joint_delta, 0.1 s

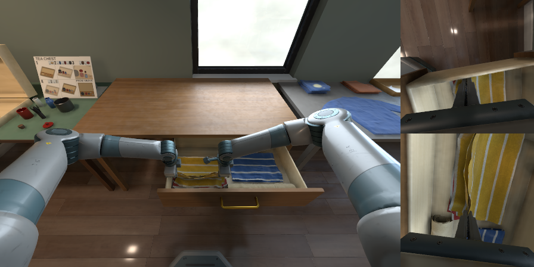R joints 79 24 -120 100 61 -58 -1, 562 -111 664, 14 0 -99, 99 0 14, 3. L joints 70 31 -107 101 57 -67 -9, 561 139 664, 14 0 -99, 99 0 14, 3. Torso joints 687. Base. Head 0 45. Camera 138 0 1414, 70 0 -71, 0 -100 0

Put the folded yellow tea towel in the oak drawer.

R496499499499495501503499 L496500499500495502502498 B500500500 E500499
